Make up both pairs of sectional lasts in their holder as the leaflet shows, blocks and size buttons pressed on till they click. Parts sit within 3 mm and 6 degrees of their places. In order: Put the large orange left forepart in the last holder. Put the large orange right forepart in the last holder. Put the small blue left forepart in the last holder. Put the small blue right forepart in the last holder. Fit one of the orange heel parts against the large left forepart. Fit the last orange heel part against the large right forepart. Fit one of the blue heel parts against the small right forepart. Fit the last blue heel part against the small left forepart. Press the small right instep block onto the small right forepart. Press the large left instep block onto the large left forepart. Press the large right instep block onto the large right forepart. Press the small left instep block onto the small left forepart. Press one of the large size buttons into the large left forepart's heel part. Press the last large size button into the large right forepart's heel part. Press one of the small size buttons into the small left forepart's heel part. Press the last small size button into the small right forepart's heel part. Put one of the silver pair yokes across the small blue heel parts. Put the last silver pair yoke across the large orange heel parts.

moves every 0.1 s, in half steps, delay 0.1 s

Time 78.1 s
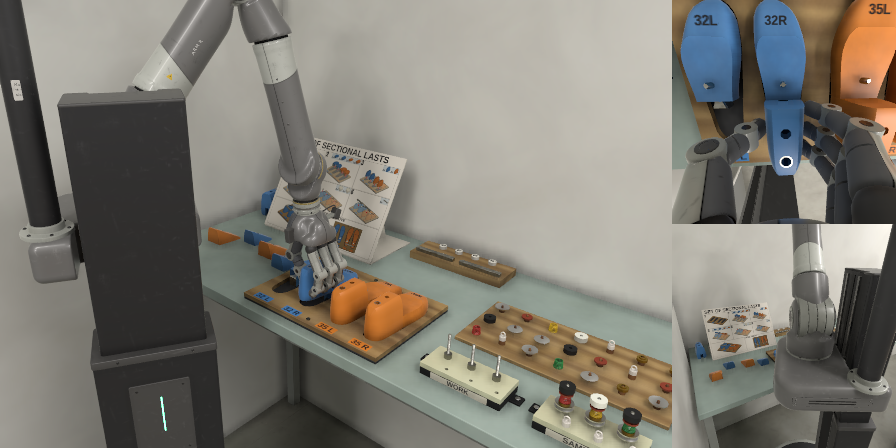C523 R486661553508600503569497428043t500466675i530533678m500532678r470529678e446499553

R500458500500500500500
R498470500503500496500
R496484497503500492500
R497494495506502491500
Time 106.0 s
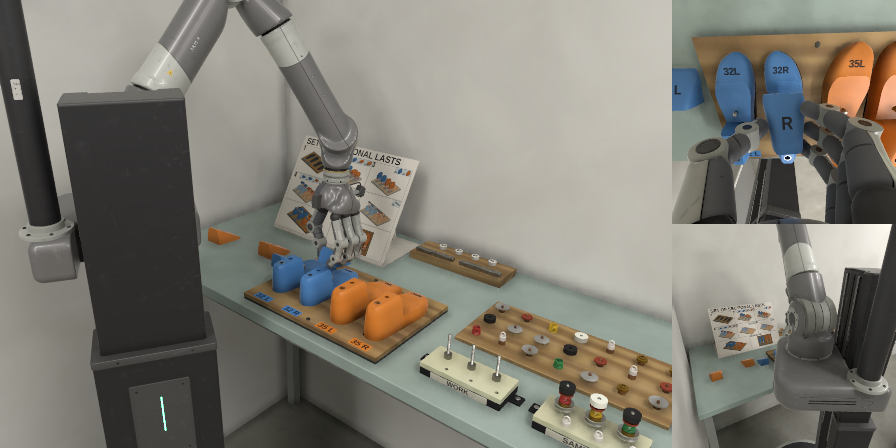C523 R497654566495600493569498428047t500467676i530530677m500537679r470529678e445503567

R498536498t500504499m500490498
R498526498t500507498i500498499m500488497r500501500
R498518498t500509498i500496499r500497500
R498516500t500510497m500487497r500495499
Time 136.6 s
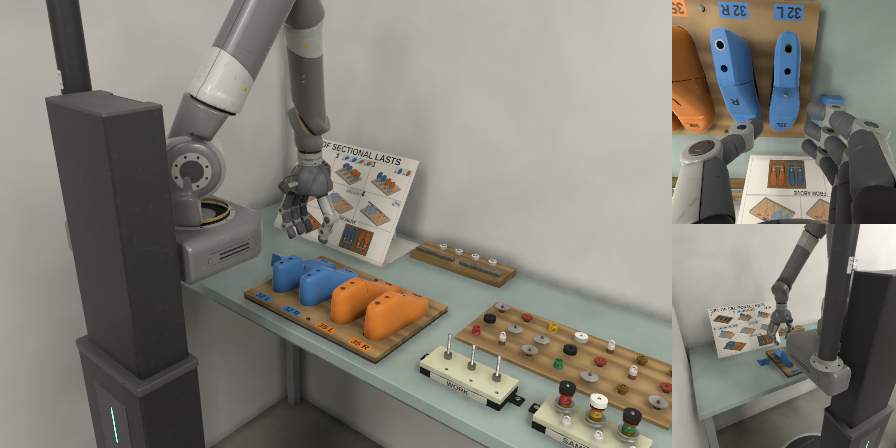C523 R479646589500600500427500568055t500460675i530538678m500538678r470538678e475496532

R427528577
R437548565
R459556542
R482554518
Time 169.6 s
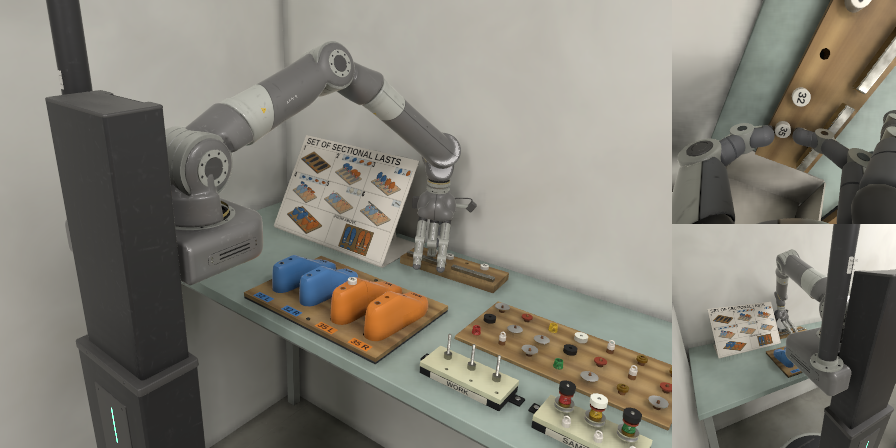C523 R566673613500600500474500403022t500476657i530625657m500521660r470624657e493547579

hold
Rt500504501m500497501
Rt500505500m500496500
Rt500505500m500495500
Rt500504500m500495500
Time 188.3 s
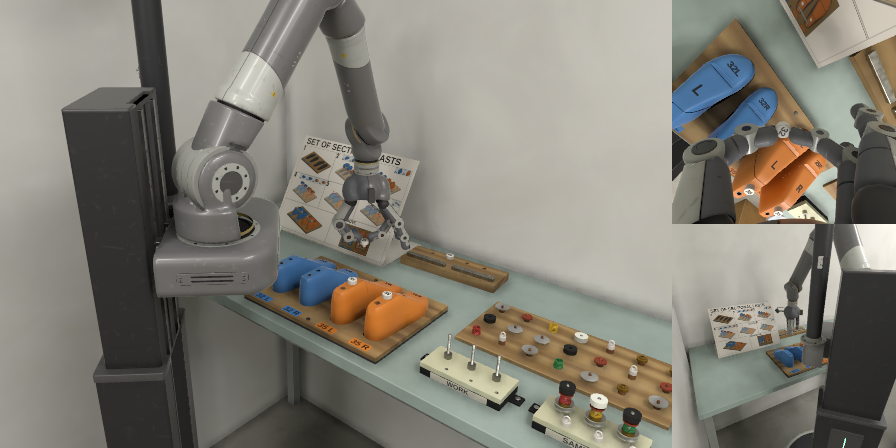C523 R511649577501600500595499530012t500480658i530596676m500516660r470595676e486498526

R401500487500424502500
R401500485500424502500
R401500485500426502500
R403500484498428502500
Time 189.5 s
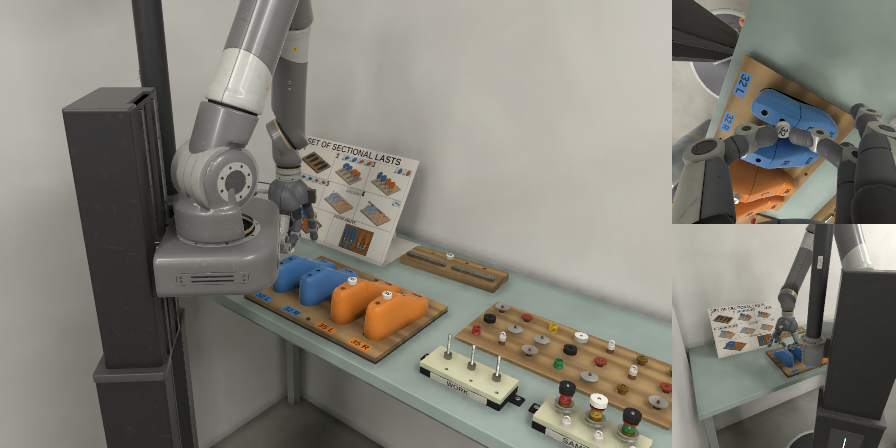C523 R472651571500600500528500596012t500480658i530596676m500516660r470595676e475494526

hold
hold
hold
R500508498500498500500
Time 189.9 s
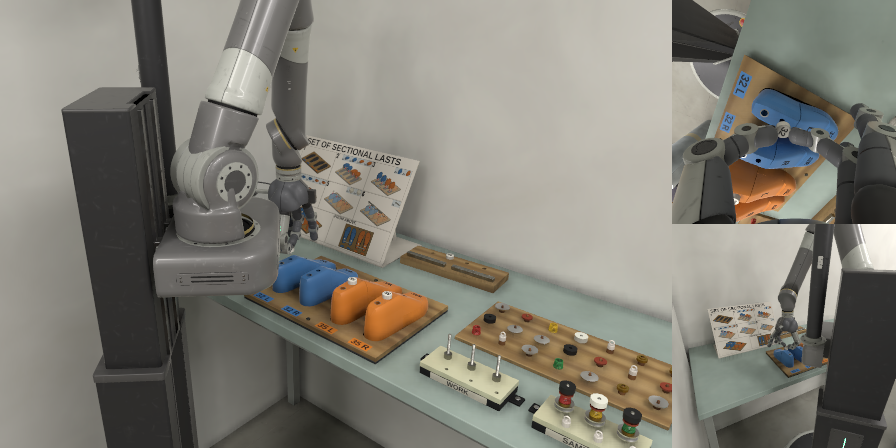C523 R472651571500600500528500596012t500480658i530596676m500516660r470595676e475494526

R502518498
R502518498
R502512500
R500508498
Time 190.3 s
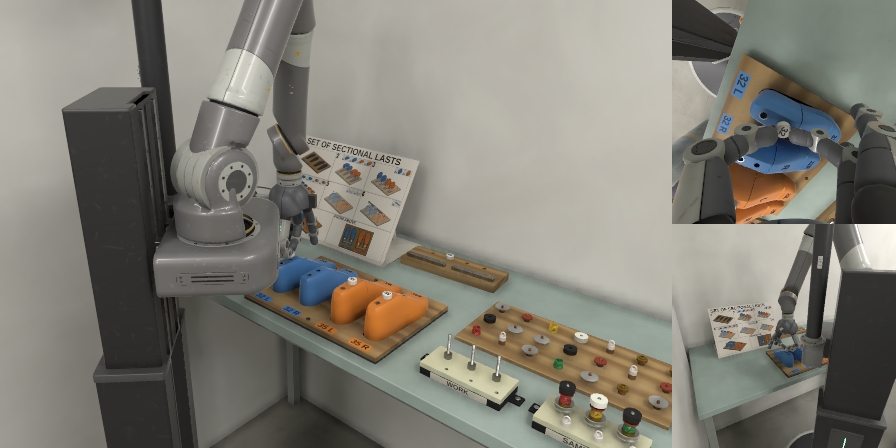C523 R472654571500600500527500596012t500480658i530596676m500516660r470595676e477496530

R500508498
hold
hold
R500510498t500507497i500501499m500489495r500502499
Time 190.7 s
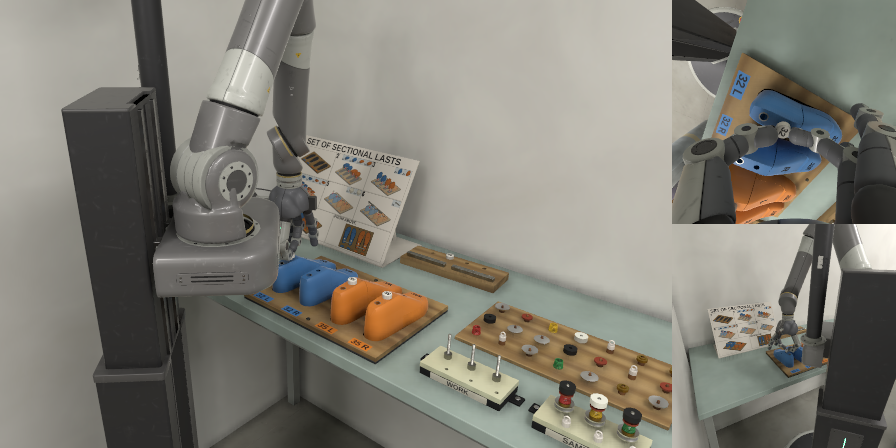C523 R472655571500600500527500596012t500480658i530596676m500516660r470595676e477496530

R500514498t500512494i500504498m500481489r500505498
R500516498t500517490i500503498m500474483r500504499
R500516500i500501500m500473483r500501500
Ri500498501r500497501
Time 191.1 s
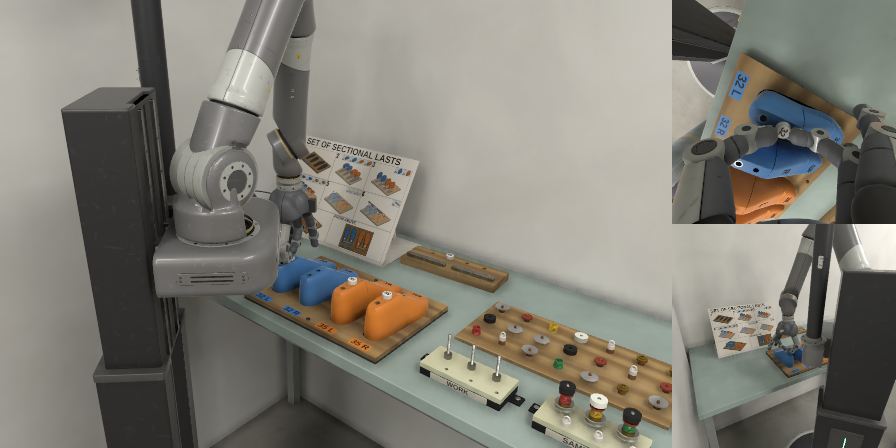C523 R472657571500600500527500596013t500480658i530598675m500516659r470599674e477497532

Ri500497501
hold
Rr500499501
Rt500513493m500479489
R500504500t500505498m500492497
R500502498t500499500m500501500r500500499
R500500498t500498500m500502500
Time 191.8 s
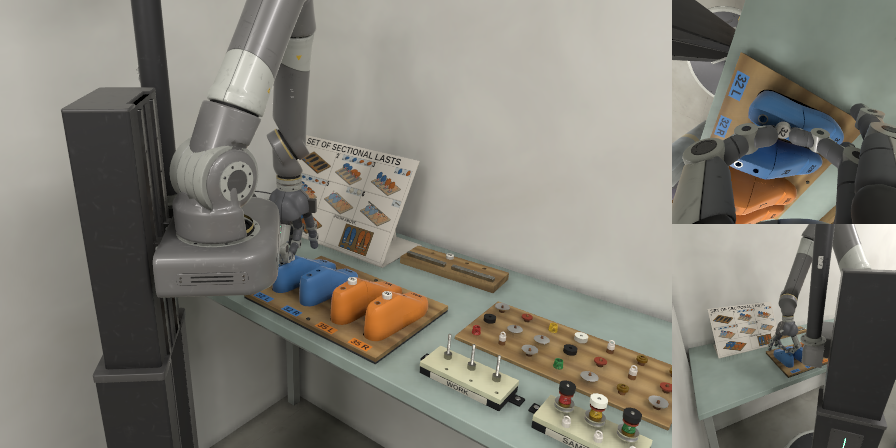C523 R472657571500600500527500596012t500480658i530595676m500516659r470595676e477497532

R502496500t500496500m500504500r500501499
R516484503500506500500
R535474508500516500500i500513493m500503500r500512494
R559480512500540500500i500520489r500521488e520498477
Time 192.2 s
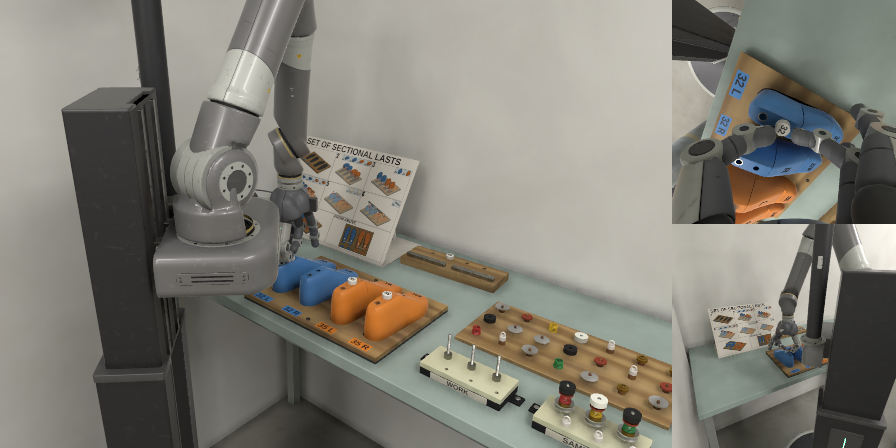C523 R474654572500600500530500595019t500477658i530596676m500520659r470596675e478495528

R575492515500562500500i500518490e527506490
R583498518500572500500i500514490m500501501r500513491
R585500518500574500500i500511491r500510493
R585500516500574500500r500508494
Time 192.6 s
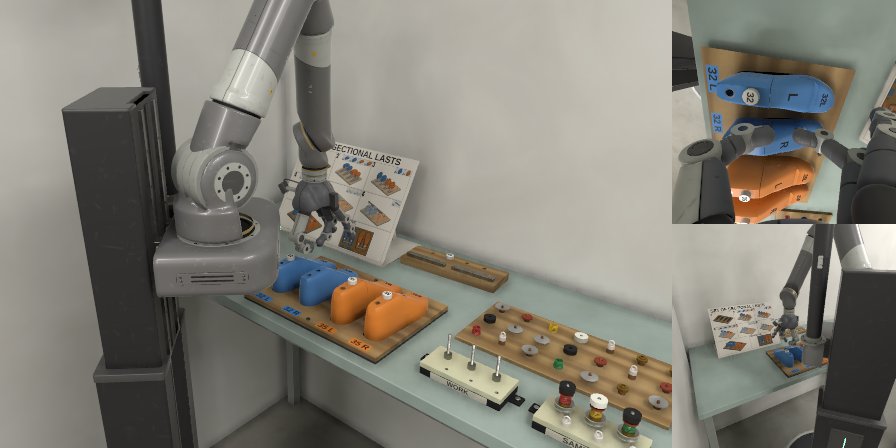C523 R491652575500600500571500571021t500476658i530617663m500521660r470617663e484498527

R583500516500574498500i500505496r500505496
R583500518500572498500
R583500518500572498500i500501499
R585500516500572498500
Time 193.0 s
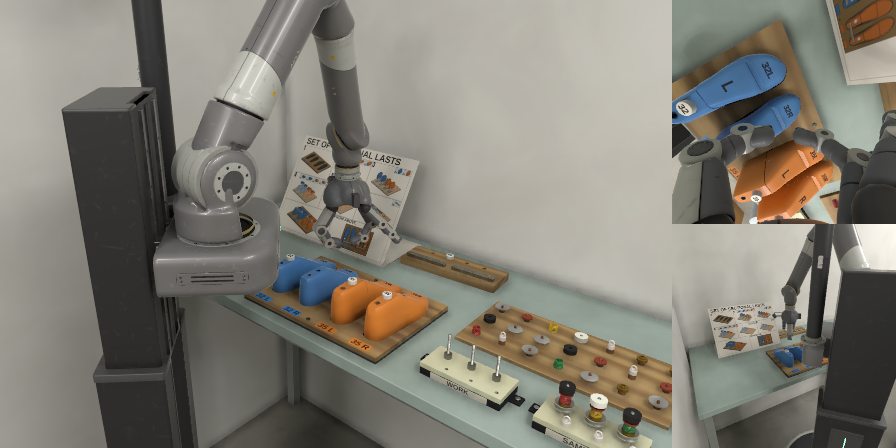C523 R510652579499600500598501520022t500476658i530624657m500521660r470624658e489501530

R583500516500572498500
R583500518502572498500
R583500518502572498500
R583500518500574500500
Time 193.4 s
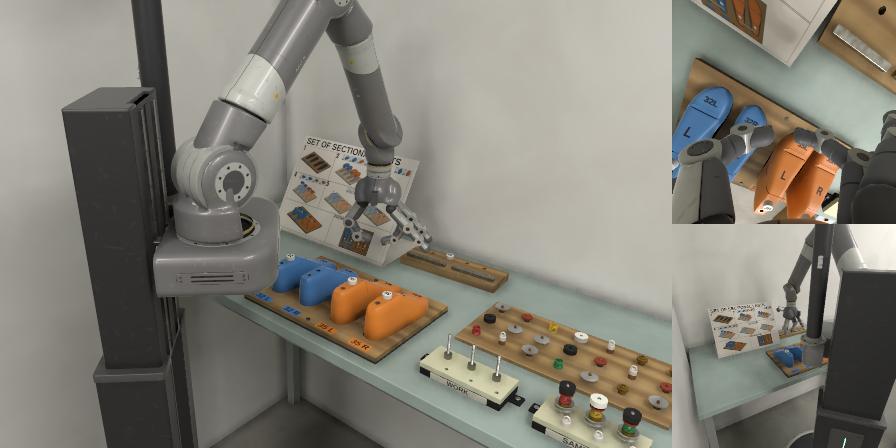C523 R529652583500600500593500464022t500476658i530624657m500521660r470624657e493506535

R584500520500574500500
R584500522500572498500e524534524
R582500525500572498500
R582500527500572498500
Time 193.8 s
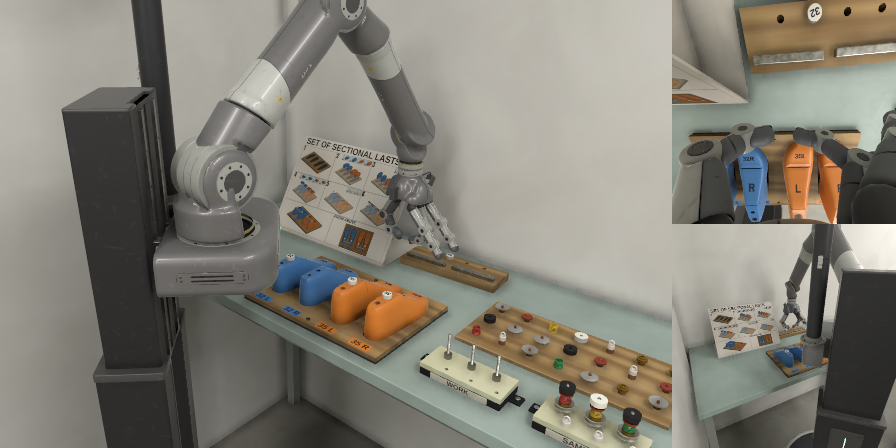C523 R548652588499600499558500419022t500476658i530624657m500521660r470624657e499514541

R578500533502572498500
R575500541502572498500
R571502545500572498500
R566520552500570498500
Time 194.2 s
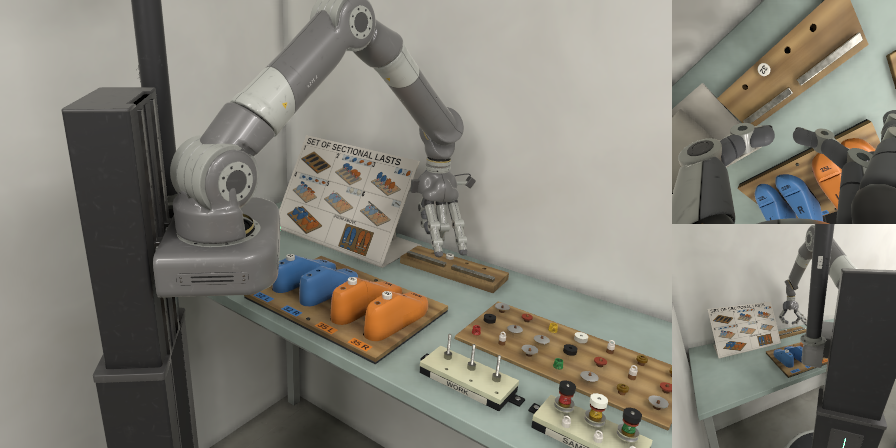C523 R565652596499600500505500400022t500476658i530624657m500521660r470624657e503526550

R558540552500562498500
R539554538500536498500
R519558517502510498500
R506542504
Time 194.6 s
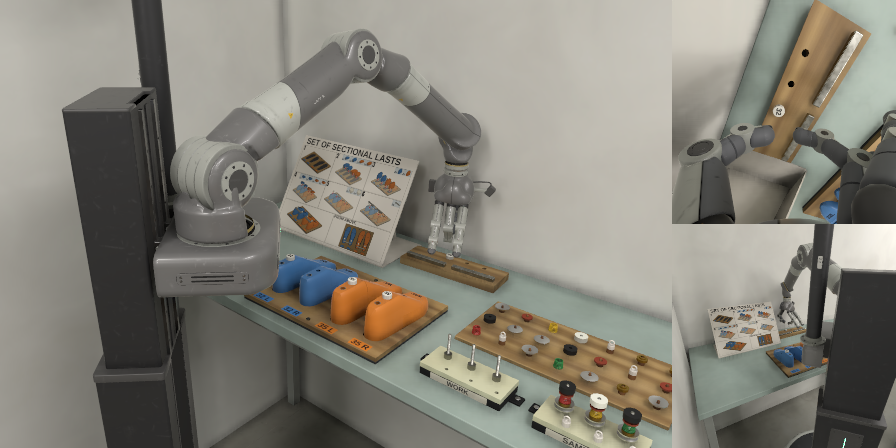C523 R576662605499600499468499405022t500476658i530624657m500521660r470624657e507543558

R502522498
R500510498
hold
hold
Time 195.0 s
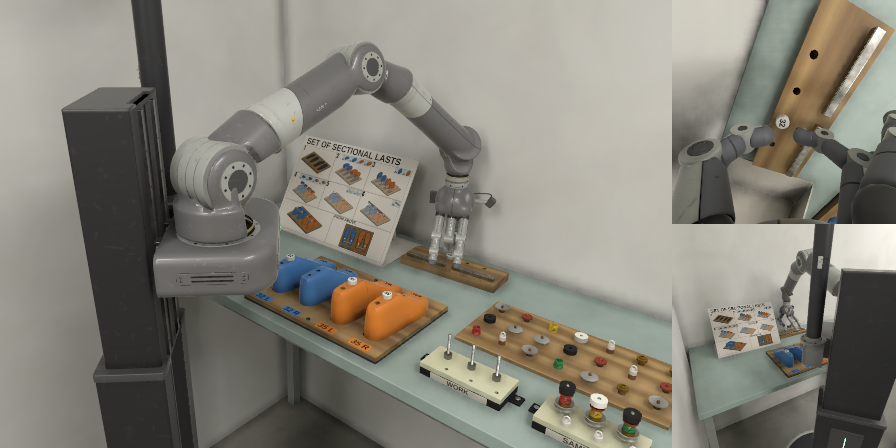C523 R576667606500600500469500405022t500476658i530624657m500521660r470624657e508544558

R500498500
hold
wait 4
R498500498
hold
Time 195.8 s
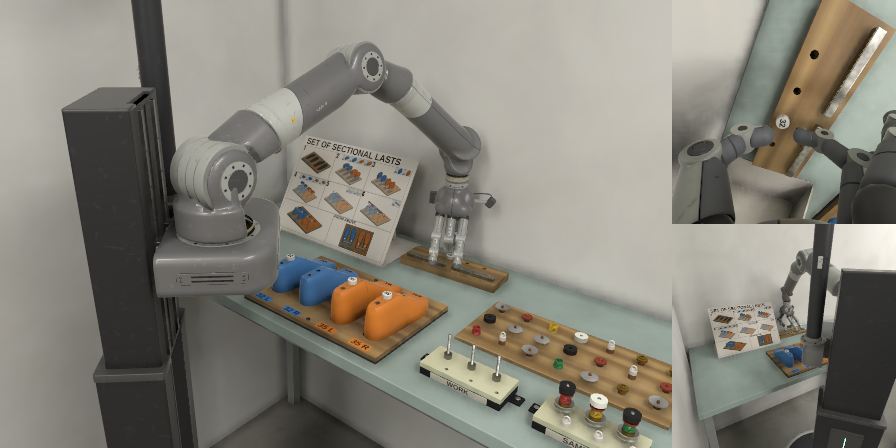C523 R576666605500600500469500405022t500476658i530624657m500521660r470624657e508544558

hold
hold
R500502500500508500500
R500506500500516500500
R500516502500512500500
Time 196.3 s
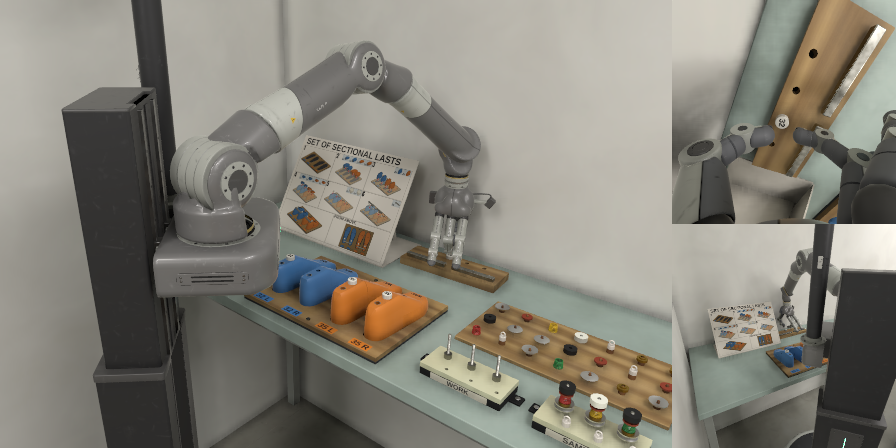C523 R576667605500600500465500406022t500476658i530624657m500521660r470624657e508544558

R500526500
R500528500
R500522500
R500510500
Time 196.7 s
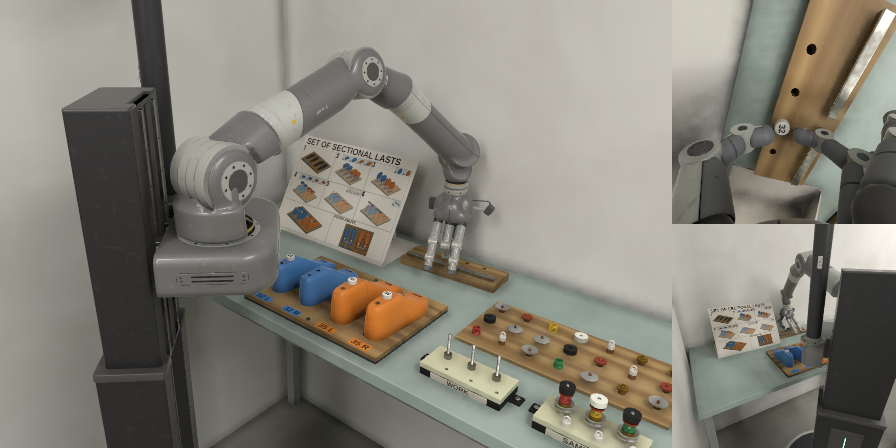C523 R576672606500600500462500408022t500476658i530624657m500521660r470624657e509548559

hold
hold
Rt500505500m500495500
hold
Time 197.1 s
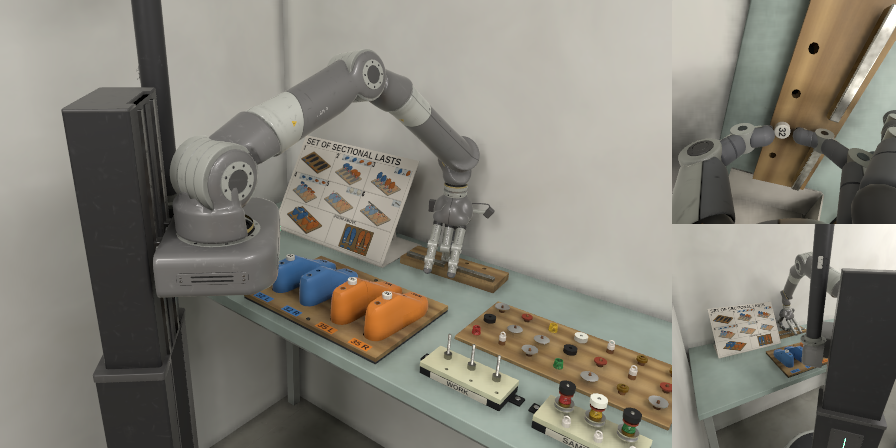C523 R576673606500600500462500408020t500477658i530624657m500521660r470624657e509548559

Rt500505500m500495500
Rt500504500m500495500
Rt500499500m500498499
Rt500501498i500496504m500495497r500496503
Ri500493505r500494505
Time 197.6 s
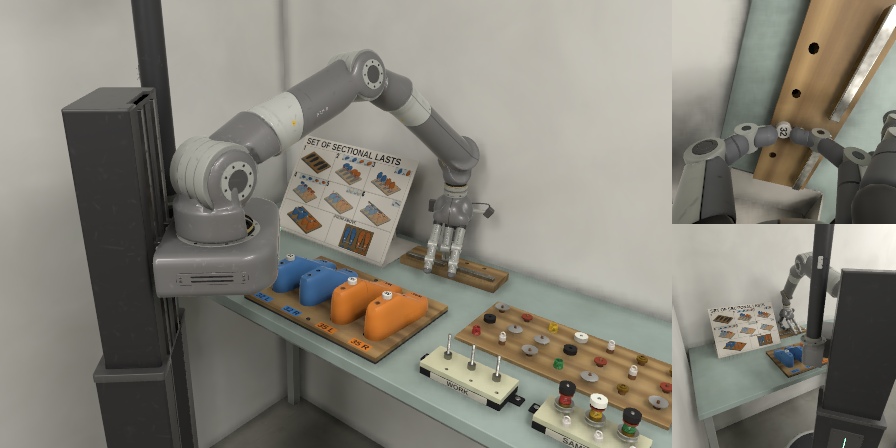C523 R576673606500600500462500408013t500480658i530624657m500516660r470623658e509548559

Rt500503498i500493506m500495498r500492506
Ri500492506r500492506
Ri500493505m500495498r500492506
Rt500504499i500492506m500494498r500492505
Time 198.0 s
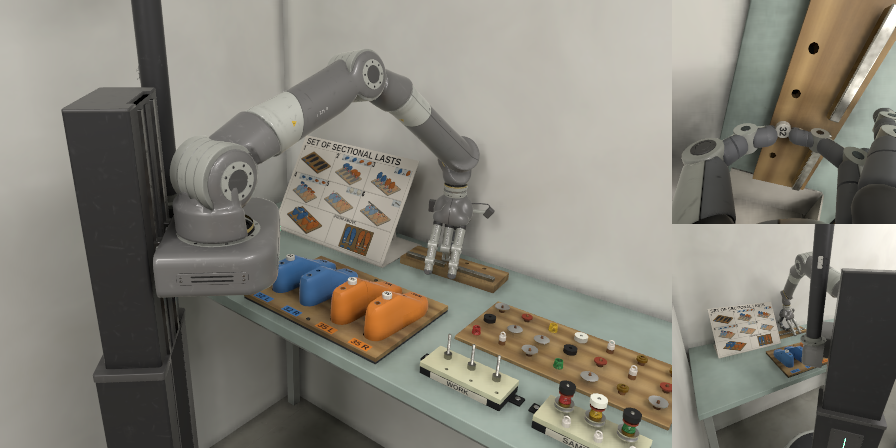C523 R576673606500600500462500408013t500480658i530614665m500516660r470614665e509548559

R500486500t500505498i500492505m500493497r500492505
R500458500i500492505r500492505
R489432493500492500500i500492505m500492496r500492505
R469420480500480500500i500492505r500492505
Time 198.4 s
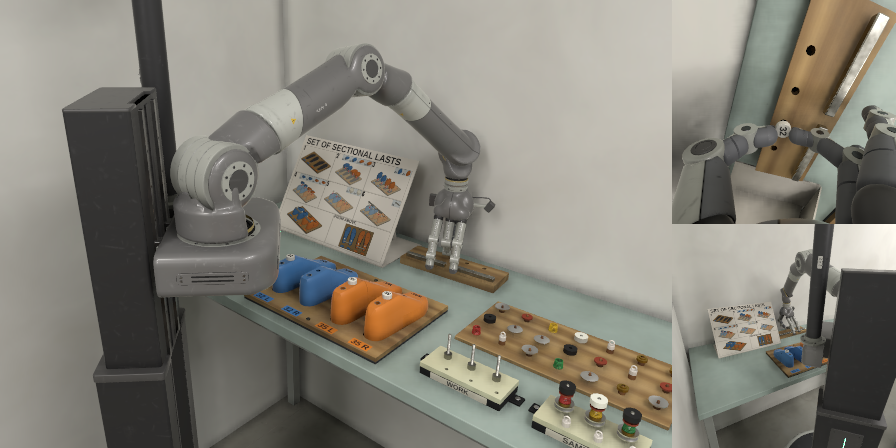C523 R575664605500600500464500407013t500480658i530605671m500516660r470604672e507542558

R448428471500462500500i500493504r500492504e472410464
R435448462498444500500
R429466457498432502500
R425478457498428502500i500498501r500498501
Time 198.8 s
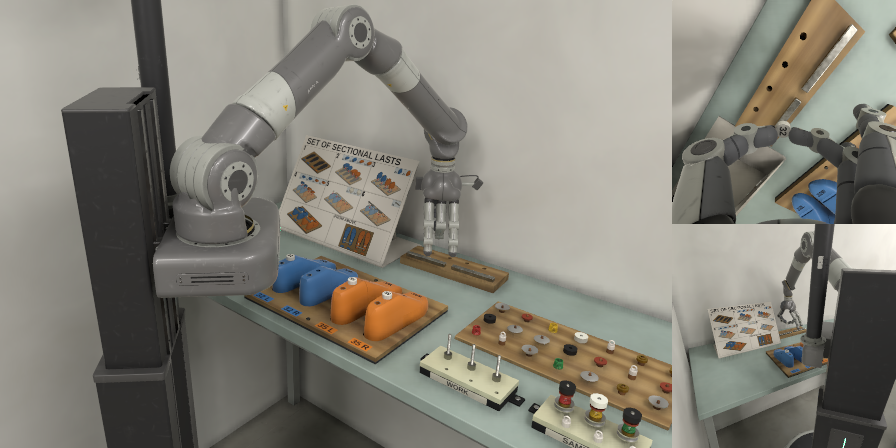C523 R562652597501600500503500400013t500480658i530598675m500516660r470596676e500522549

R423484455498426502500
R423490455498428502500
R425494455500428502500
R425496457500428502500
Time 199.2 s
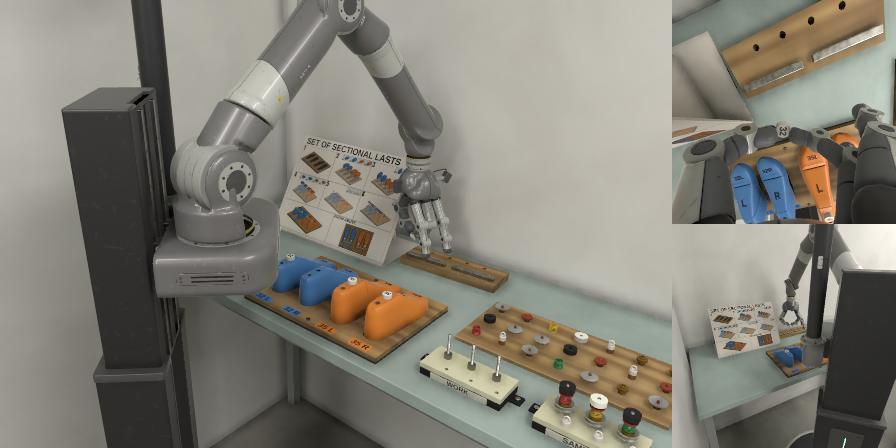C523 R545650587500600500557500418013t500480658i530597676m500516660r470595676e494510539

R425496457498428500500
R423498457498428500500
R425498455498428502500
R425500455498428502500
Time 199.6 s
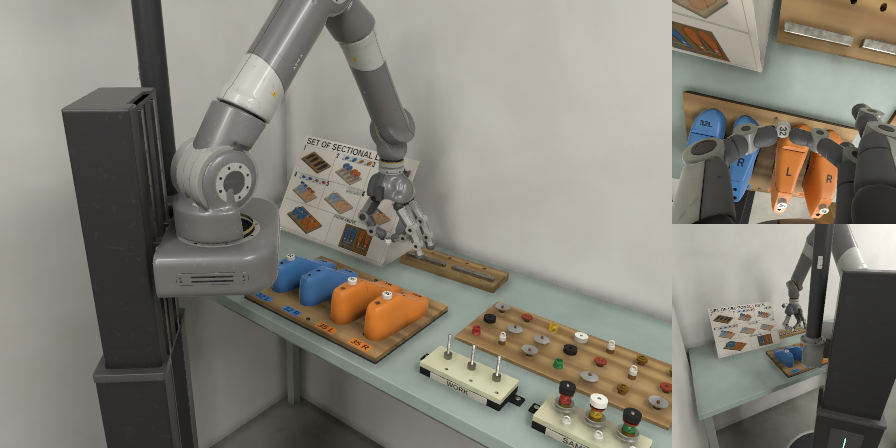C523 R528649578501600500592499461013t500480658i530597676m500516660r470595676e489502530

R425500455500428502500
R425500457500428502500
R425500457498430502500
R425500455498428502500
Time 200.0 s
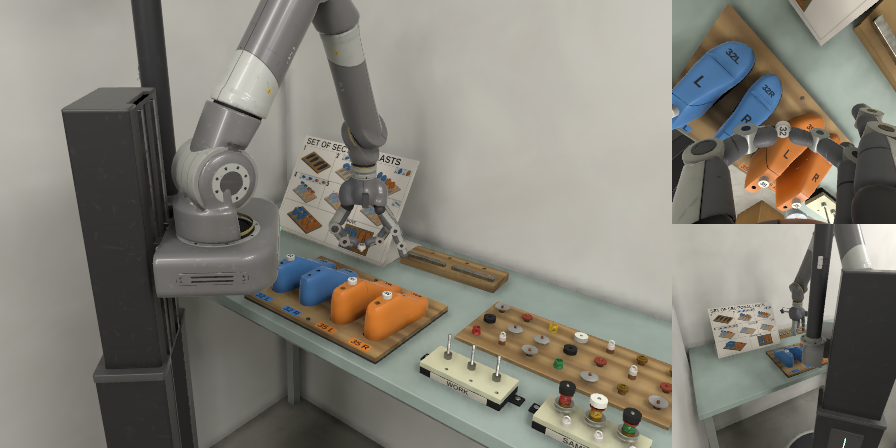C523 R511649568500600500599499517013t500480658i530597676m500516660r470595676e484496523

R425500455500428500500
R425500457500430500500
R431502461498438502500
R448502469498456502500
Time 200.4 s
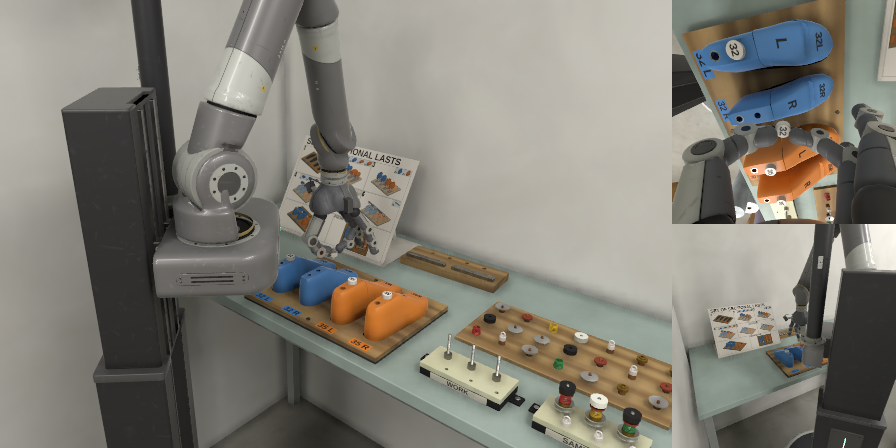C523 R494649558501600500576499565013t500480658i530597676m500516660r470595676e478492517

R467506480500476502500
R483510491500492502500
R494510498
hold
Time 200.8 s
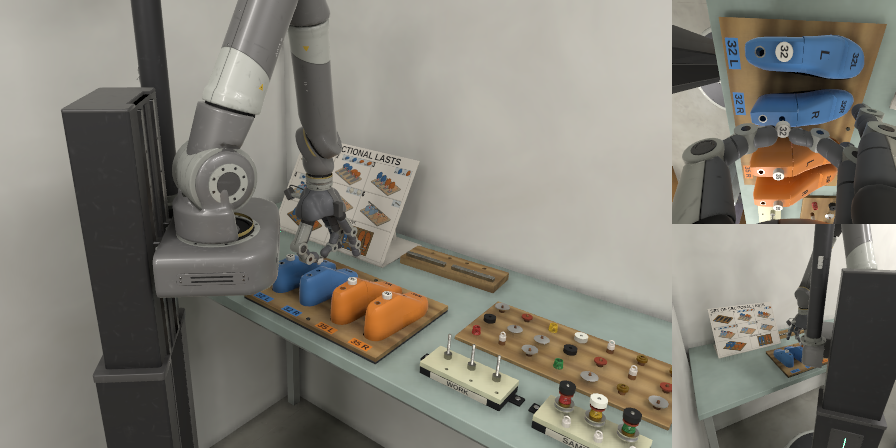C523 R490651556500600501568500573013t500480658i530597676m500516660r470595676e477491517

hold
hold
hold
hold
R500510498
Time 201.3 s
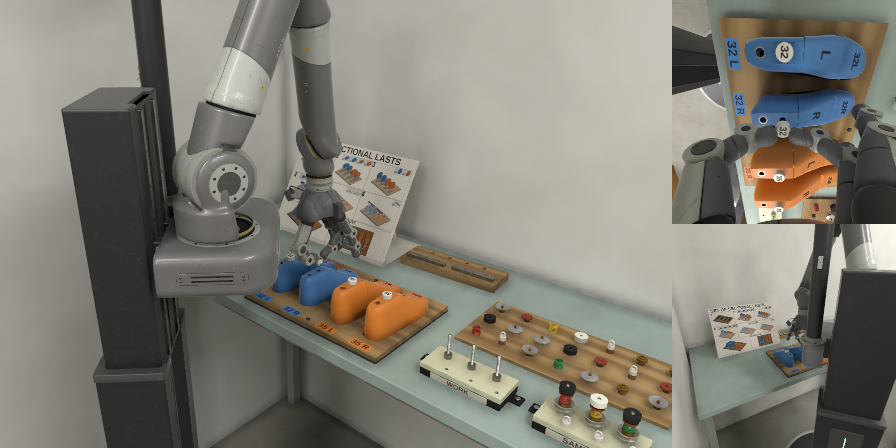C523 R490651556500600500568500573013t500480658i530597676m500516660r470595676e477492517

R500518498
R500516500
R500512500
R500510498
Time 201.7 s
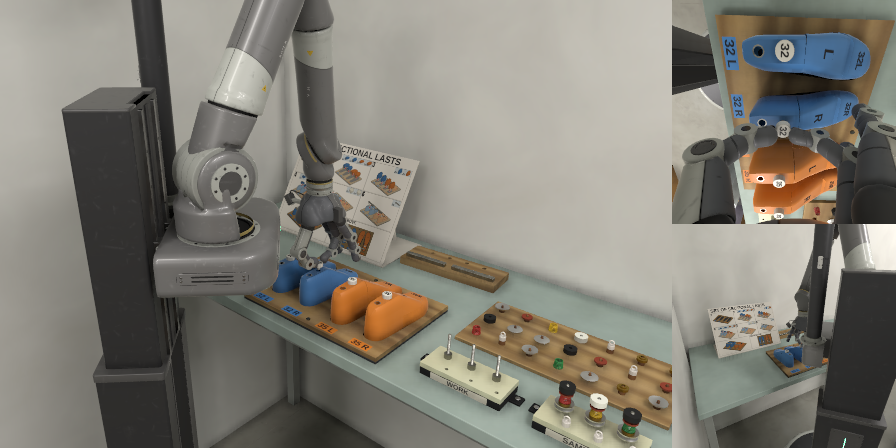C523 R489654555500600500568500573013t500480658i530597676m500516660r470595676e480493521

R500506500
R500504500
R500504500
Re506504502
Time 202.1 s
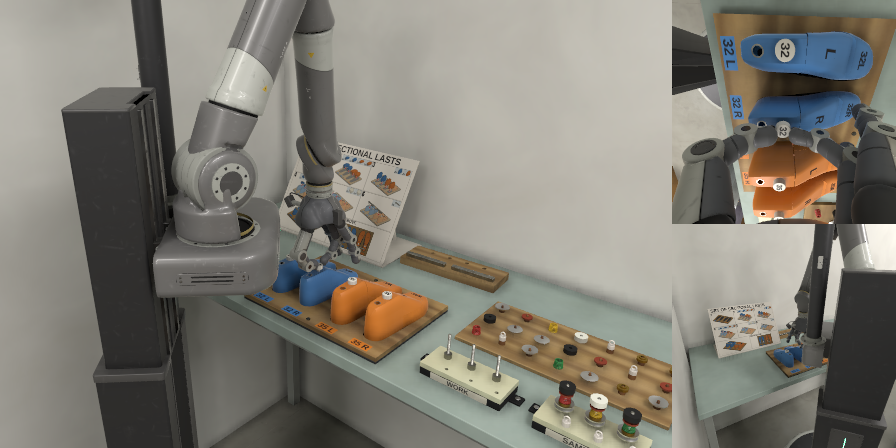C523 R489655555500600500569500573013t500480658i530597676m500516660r470595676e480494521

hold
hold
R500508500t500507497i500500499m500490496r500502499
R500514500t500513493i500503498m500482490r500505498
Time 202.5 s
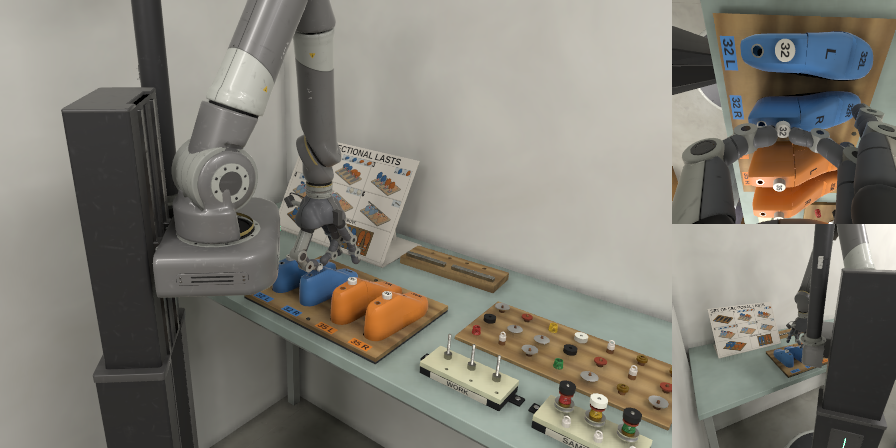C523 R489655555500600500569500573013t500480658i530597676m500516660r470595676e480494521

R500516500t500518490i500502498m500474484r500504498
R500514500i500499500m500473484r500500499
R500510500m500473483r500498501
Ri500498501r500497501
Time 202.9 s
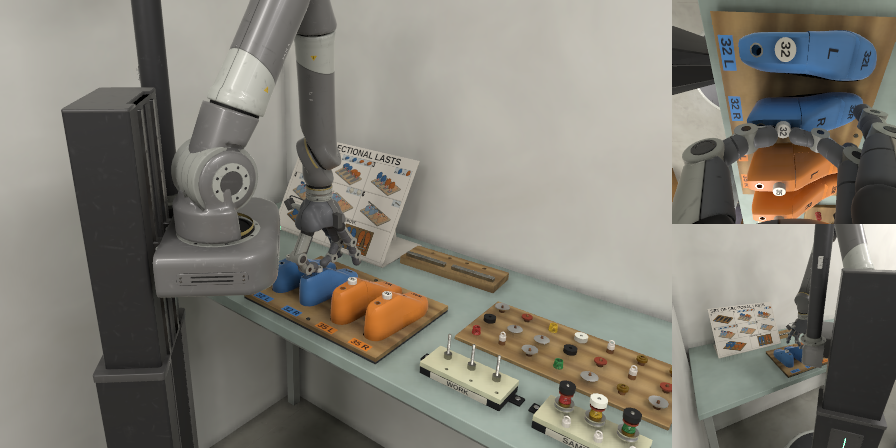C523 R489657555500600500568500573013t500480657i530597675m500516660r470597675e481495523

Ri500498501
hold
Rt500513493m500478488
R500506500t500505498i500501500m500492497
R500502500t500499500m500501500r500501500
R500500500t500498500m500502500
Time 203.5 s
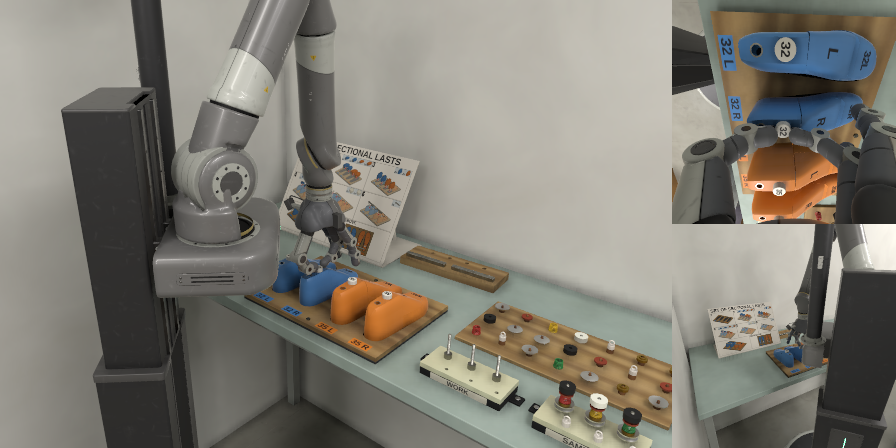C523 R489657555500600500568500573013t500480658i530597675m500516660r470595676e481495523

R502496500t500496500m500504500
R510476503500504500500
R525454508500512500500t500501500i500509495m500501500r500509495
R549454517500534500500i500517490m500499500r500517490
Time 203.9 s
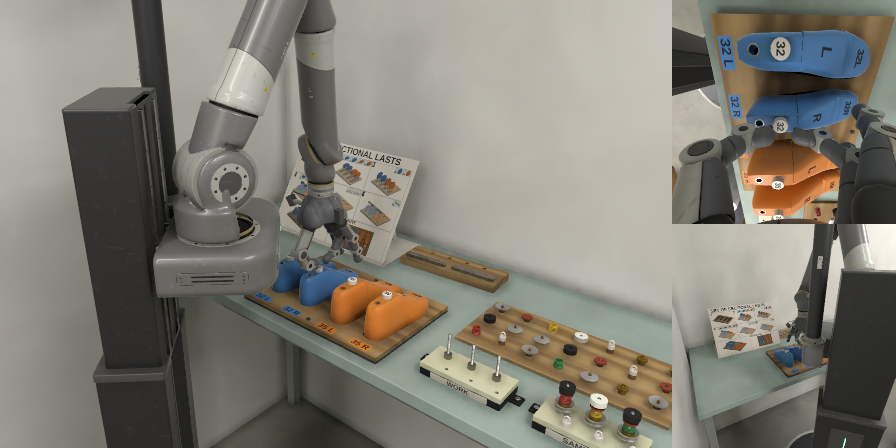C523 R492651556500600500571500570019t500477658i530598675m500520660r470598675e479492517

R572466525498560500500i500519488r500519488
R586478532498570500500i500517488r500518488
R586486534500572500500i500511492r500513491
R586488532500572500500i500508494r500508494
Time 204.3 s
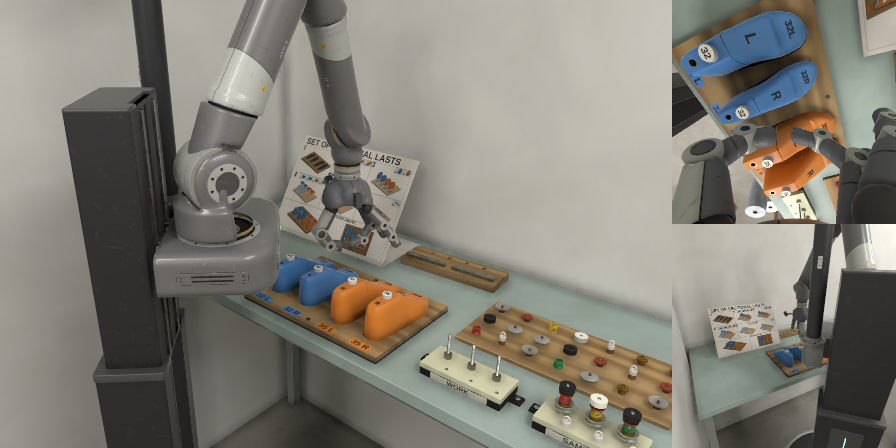C523 R510646563500600500596500526016t500479657i530620661m500518660r470621660e482493517

R586492530500572500500
R586494532500572498500i500502498r500501499
R586494532500572498500r500501499
R584496530500572498500
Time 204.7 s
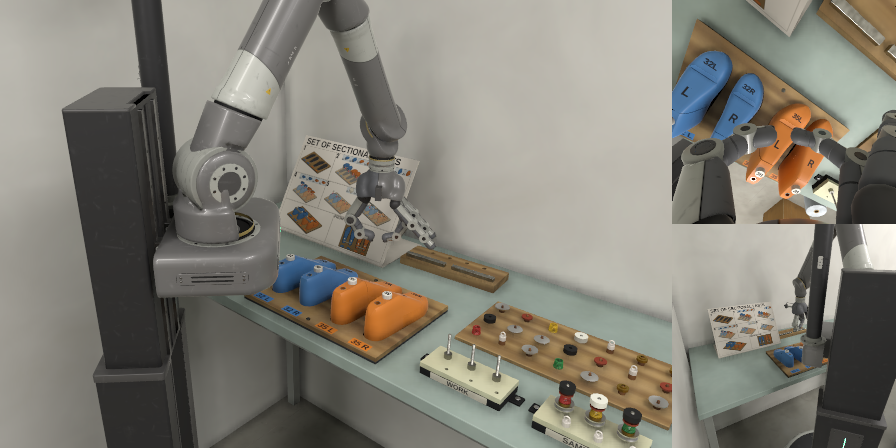C523 R529644570499600500595501470016t500479658i530624657m500518660r470624658e489498523

R584496530500572498500
R584496532502570498500e530530528
R584496530500570498500e530532528
R584496528500570498500
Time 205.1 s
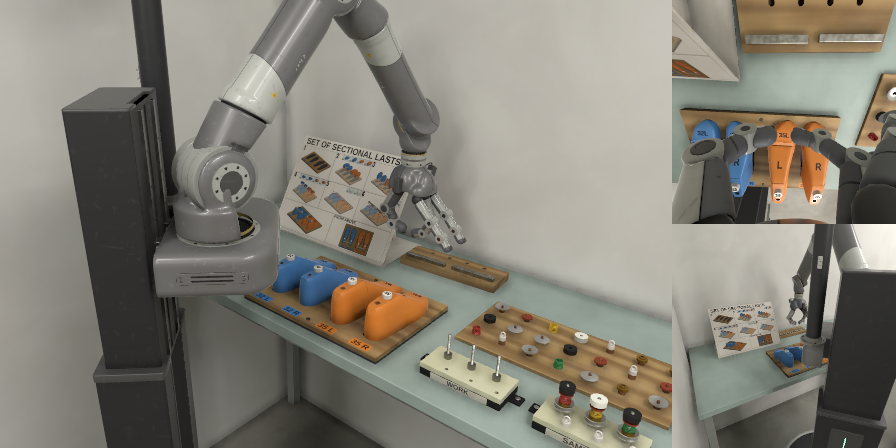C523 R548643577499600500565500424016t500479658i530625657m500518660r470625657e495505530

R578496531500564498500
R564498524502548498500
R545498517502530498500
R522498507500514498500
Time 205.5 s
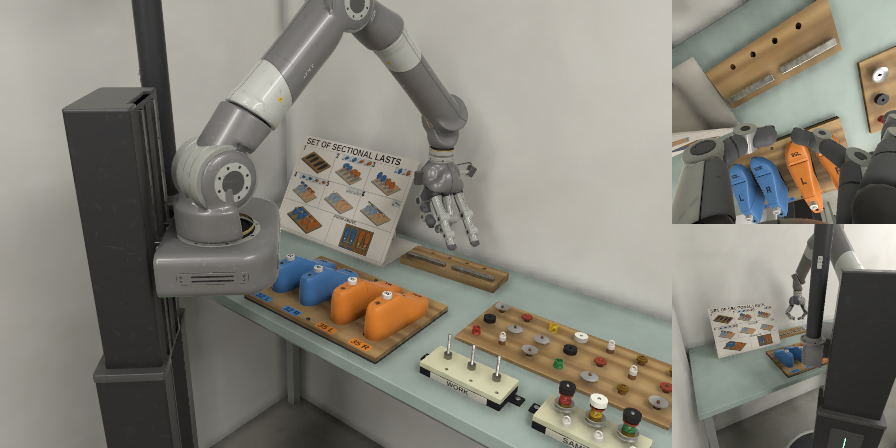C523 R562643582499600500531500405016t500479658i530625657m500518660r470625657e500512536

R506498502
R500500500
hold
B499500499
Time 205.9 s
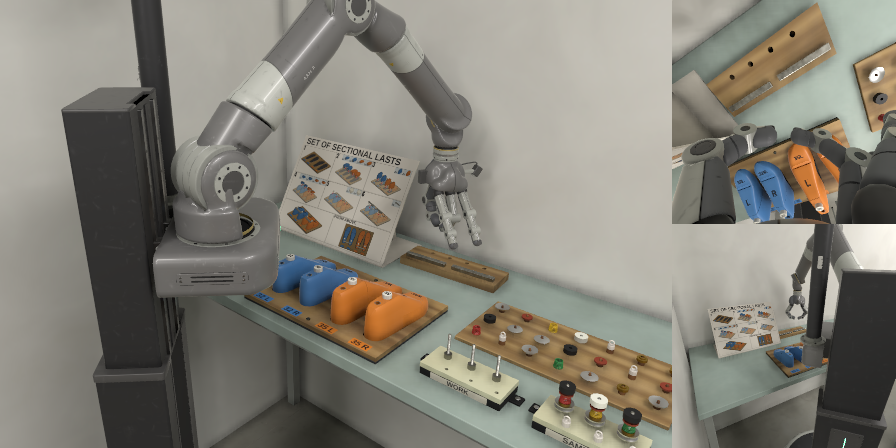C523 R563642583500600500530500405016t500479658i530625657m500518660r470625657e500513537

B490500493
B475500483
B464501477
B462501477
